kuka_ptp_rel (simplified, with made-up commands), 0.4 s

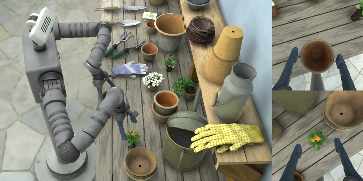R joints -8 86 25 131 -146 128 31, 386 -471 157, 24 -20 -95, -64 -76 0, 108. L joints 90 -5 -86 113 -145 109 42, 345 -191 112, 29 -24 -93, -65 -76 -1, 124. Camera 114 -1382 1592, 20 62 -76, 96 -28 3

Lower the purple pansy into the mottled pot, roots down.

R: PTP_REL {A1 0.01, A2 0.02, A3 -0.04, A4 -0.02, A5 0.04, A6 -0.05, A7 0.03}
L: PTP_REL {A1 3.41, A2 5.34, A3 2.74, A4 -3.64, A5 3.67, A6 0.80, A7 -3.77}
L: GRIP(108.0)
